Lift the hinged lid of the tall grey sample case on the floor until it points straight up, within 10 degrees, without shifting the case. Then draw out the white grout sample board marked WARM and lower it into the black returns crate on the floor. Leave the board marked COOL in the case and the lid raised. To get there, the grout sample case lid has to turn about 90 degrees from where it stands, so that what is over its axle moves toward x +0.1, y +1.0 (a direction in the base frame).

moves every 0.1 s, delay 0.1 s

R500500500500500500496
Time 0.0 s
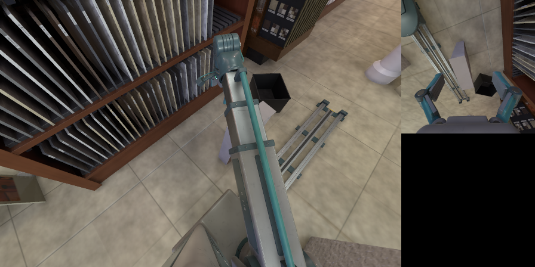C561 R520631371503600509455494589096e522582343

R509510499500510503500
R522525497501524508492
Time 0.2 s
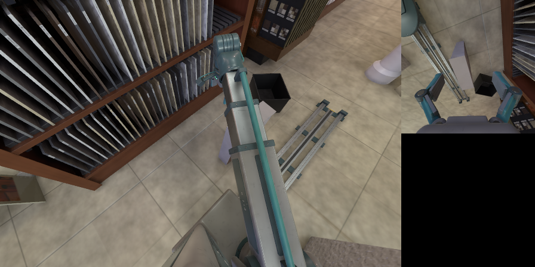C561 R520631371503600509455494589094e522582343

R535539495501538512500
R541545494500545515497
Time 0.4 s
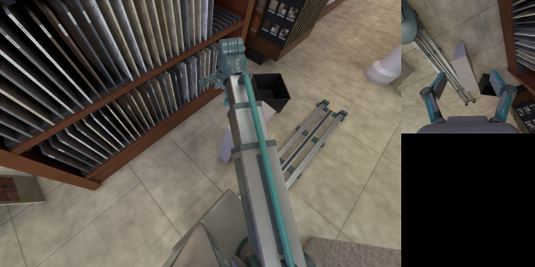C561 R524636371499600509469491595088e526584343

R542545494499547516500
R542544495498547516496
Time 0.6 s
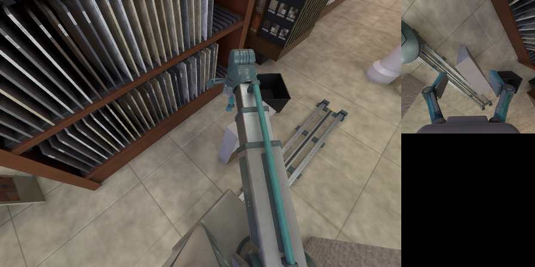C561 R531644370493599510497490599085e534591341

R542543496497547515500
R542542497497547515497
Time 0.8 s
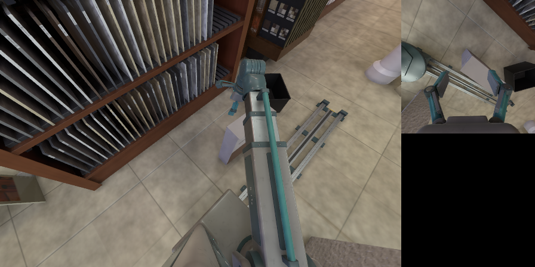C561 R538651369486598511524492597081e543598339

R542540499496547515500
R542539500495547516497
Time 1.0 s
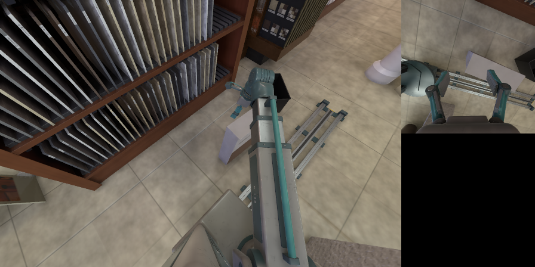C561 R545658369481597514550497586078e552604337

R543538502494547516500
R543537503494547517496
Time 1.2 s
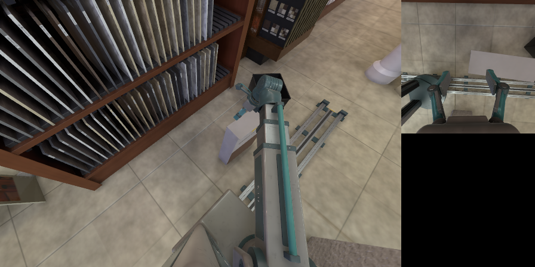C561 R552665369476596517572506569074e560611335

R544536504493547517500
R545535505493546517497
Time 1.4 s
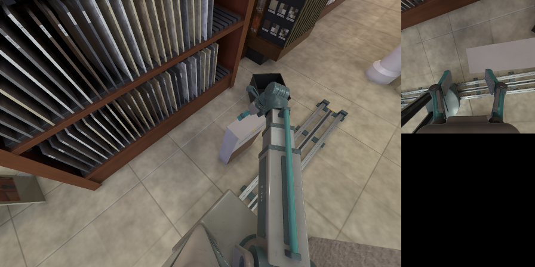C561 R559671370472594520587516547070e568617334

R547535506493546518500
R548534507493546518497
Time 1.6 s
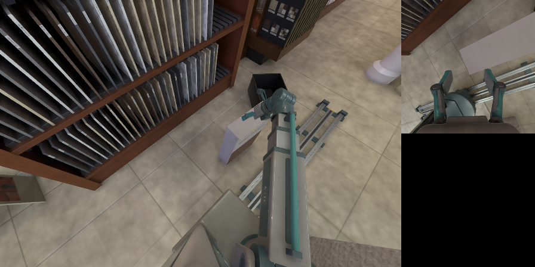C561 R567677371468592525594527522067e576623333

R549534508493546519500
R550533509492545519500
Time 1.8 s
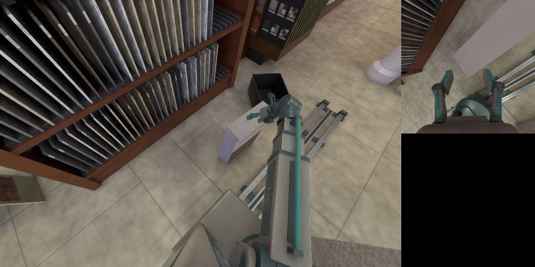C561 R575683372465589530593538495064e584629332

R551533510493544519497
R550532511493542519496
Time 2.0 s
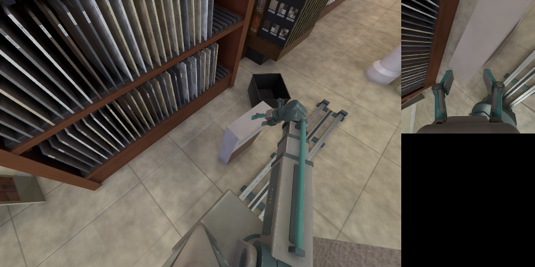C561 R583689373464586535583547470062e592635331

R541533512494536516500
R528533514496527512500
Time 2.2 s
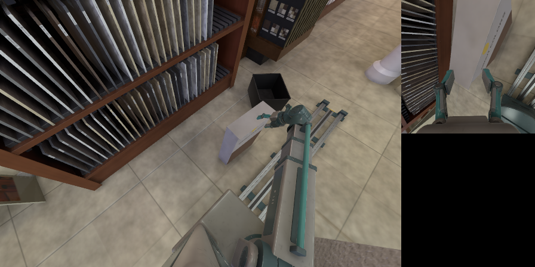C561 R591694375464584540567554449060e600641330

R515526512497517508500
R506516507
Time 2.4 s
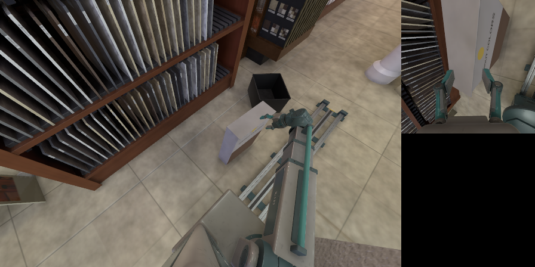C561 R596700378464582544555557438060e604646331

hold
hold
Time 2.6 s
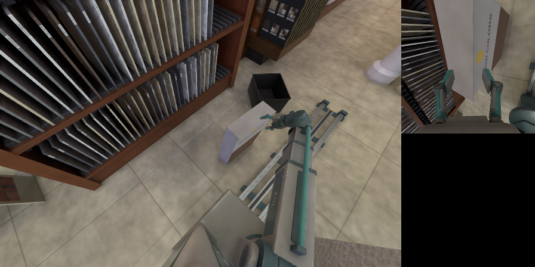C561 R597702379464582545550557436060e606650332

hold
R499502501
R495511506
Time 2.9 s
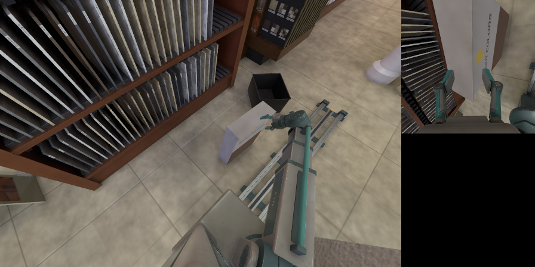C561 R597702379464582545550557435060e606650332

R491522512
R487529517
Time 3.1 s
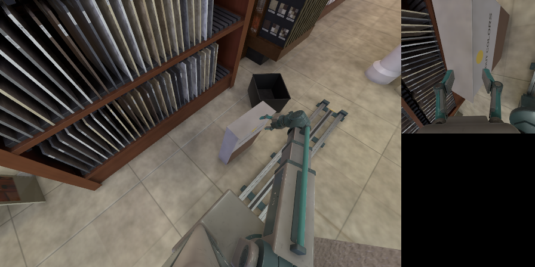C561 R596704380464582545550557435060e605651332

R486530518
R485526518
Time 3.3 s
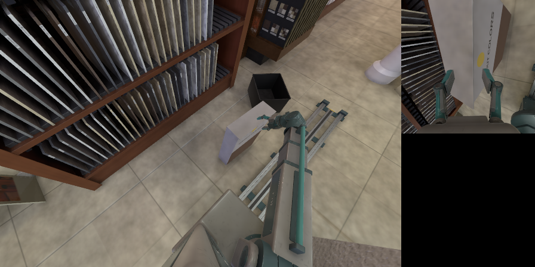C561 R594709383464582545551557435060e604655335

R487519517
R490511513
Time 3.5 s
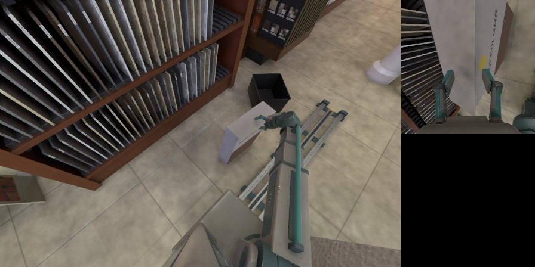C561 R591714386464582545551557435060e602659338

R494504508
R497495503
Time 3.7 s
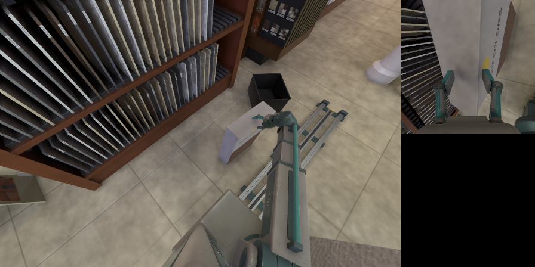C561 R590715388464582545551557435060e600661340

R499487501
R499481500
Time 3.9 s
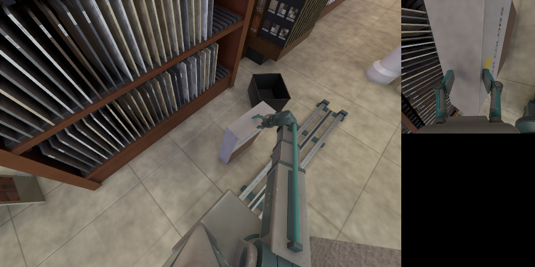C561 R589715389464582545551557435060e600661341

R500478500
R499474501
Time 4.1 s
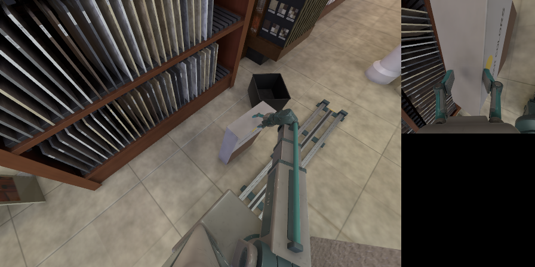C561 R589711389464582545551557435060e600659341

R497470503
R495468507500500499500
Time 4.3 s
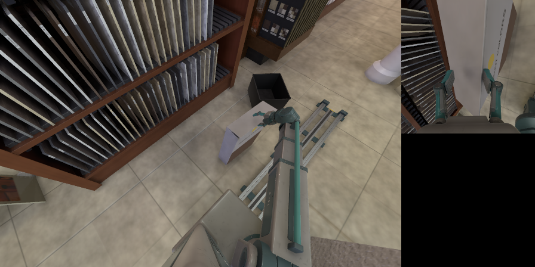C561 R589707389464582545551557435060e600655341

R492467510500501497500
R488468515501503494500
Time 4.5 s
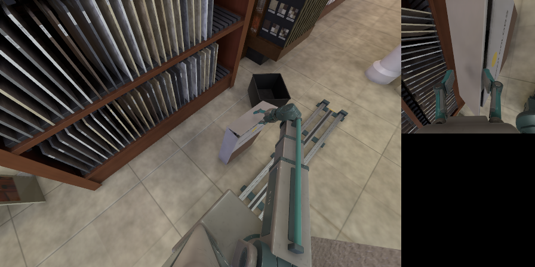C561 R588701390465582545551557435060e599651342

R484470518502505492500
R481474522503506490500
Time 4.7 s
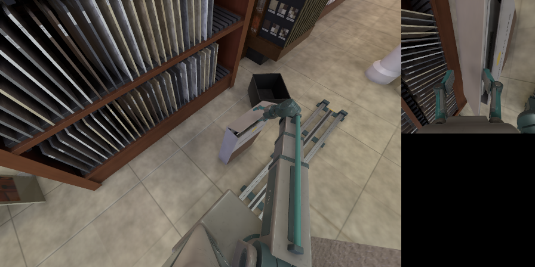C561 R586696392469583546552555435060e596645343

R479476524504507489500
R479479525504507489500
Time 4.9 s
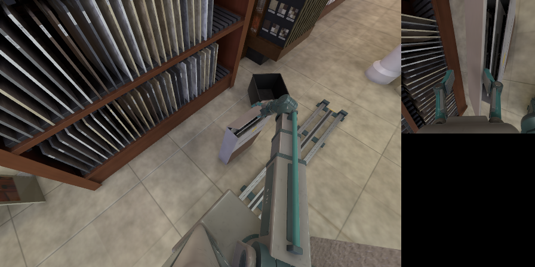C561 R583692396476584548553553434060e591641345

R479480525505507489500
R480484524505506489500
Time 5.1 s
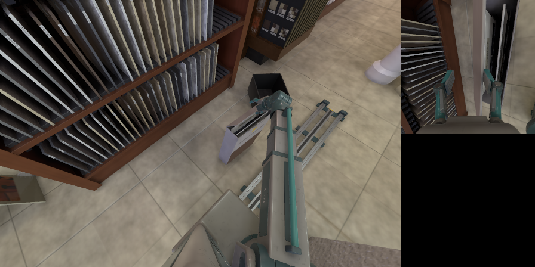C561 R580688400483585551553551432060e584637347

R481487523504506490500
R483491520503505491500
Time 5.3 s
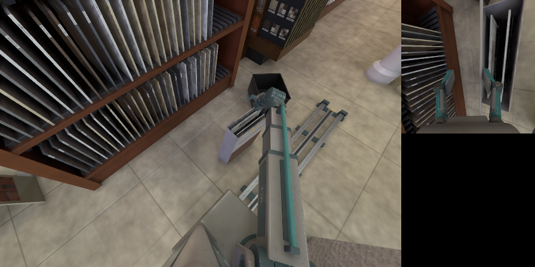C561 R576685404490584553554549432060e577635349

R485494517503504493500
R489497513
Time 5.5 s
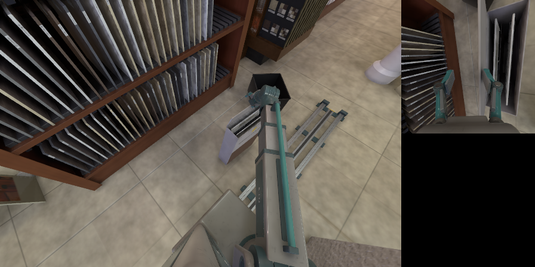C561 R573684408496584555555548431060e572634351

R493498508501501498500
R500492500
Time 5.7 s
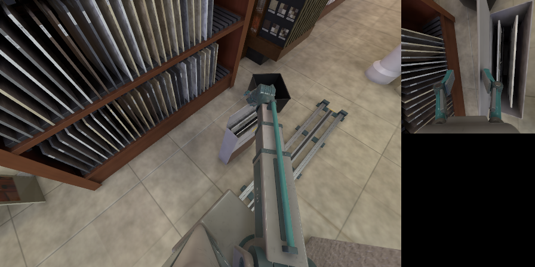C561 R571683410499583556555547431060e568634353

R507486490499500499495
R518483476498500497500
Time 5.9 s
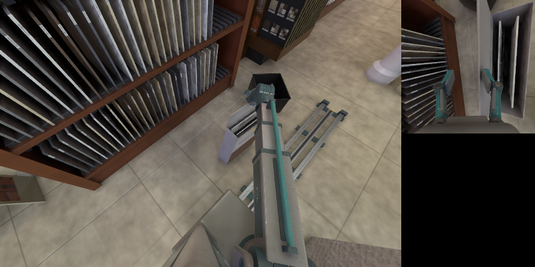C561 R571682410500583556555547431060e567633353

R527486465496500495473
R534498458493501491500
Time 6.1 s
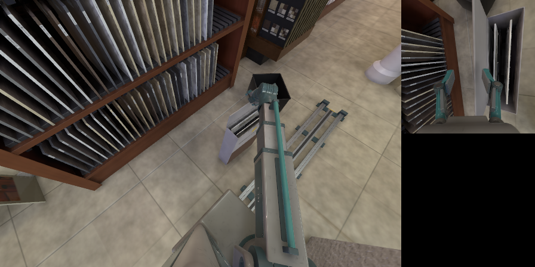C561 R574679406501584555556545430055e569630351

R533511457490501488479
R520526466489501486500
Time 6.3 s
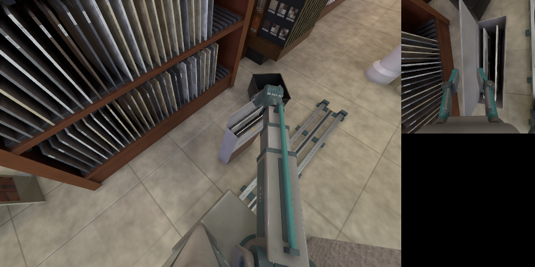C561 R580679398506585552558539428031e571628346

R506536475488501485497
R494543483488502485500
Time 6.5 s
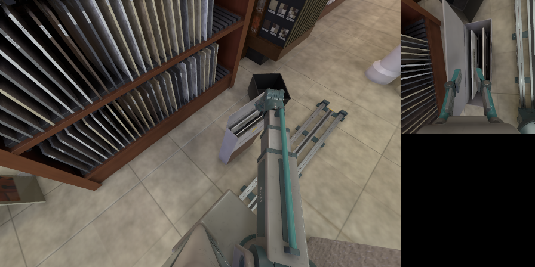C561 R584683393513588546560530426028e572630342

R490544486488502485500
R490543488489501486500
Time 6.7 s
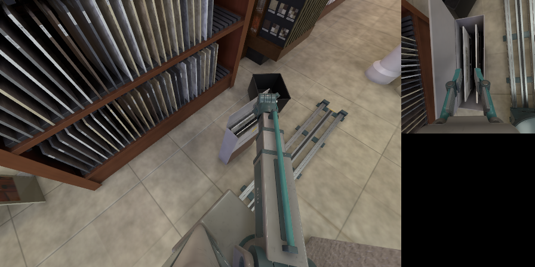C561 R583691390521589540562519424026e568635342

R492540490490501488497
R495535494492501491500
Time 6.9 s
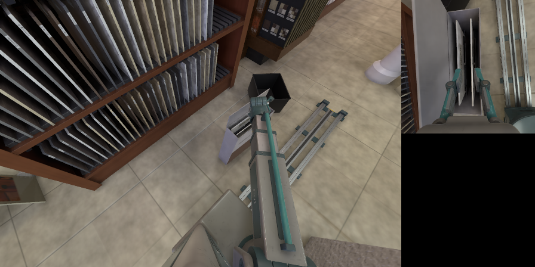C561 R581698388529590534562510422025e563641344

R498528497495501494500
R500518499497500496500
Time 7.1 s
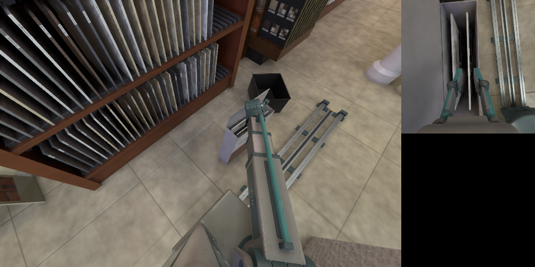C561 R580704387534589530562503422023e559646345

R501509500
hold
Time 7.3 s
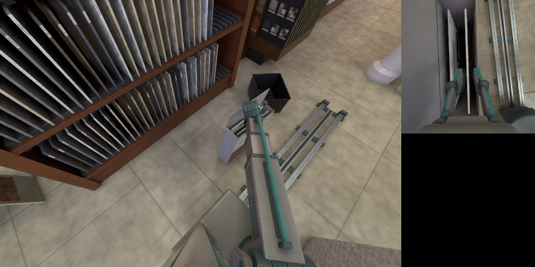C561 R580707387535589528562500422023e558650346

hold
hold
R504511504500501500496
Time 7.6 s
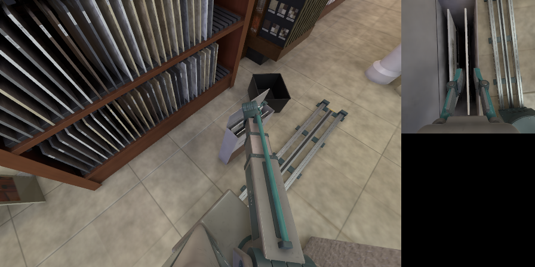C561 R580707387536589528562500422023e558651346

R508522508
R511531511
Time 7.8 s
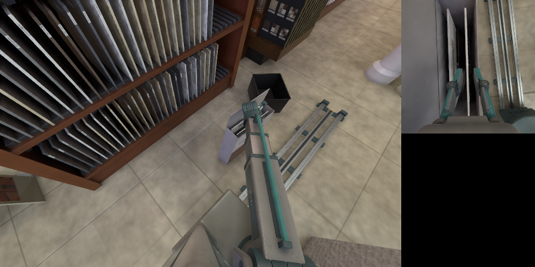C561 R581709387536589528562500422023e558651347

R512532511
R512529510
